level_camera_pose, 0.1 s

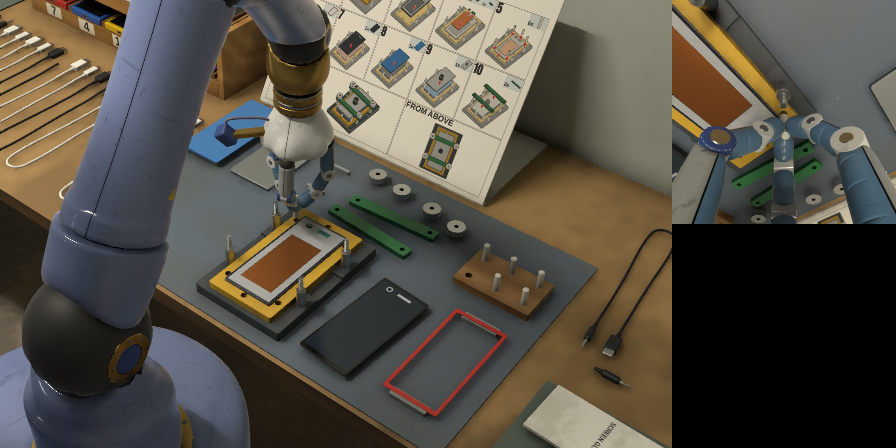R -35 803 988, -2 100 2, 30 -1 95, 2, tips 0 -9 146, 9 5 146, -8 4 146. Base. Camera 865, 1 65 76, 100 -2 0
R491701497498600502530499595002t500500500i500500500m500500500 B500500500

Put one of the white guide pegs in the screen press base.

R491703497498600504530497595000t500511494i485492490m516491489
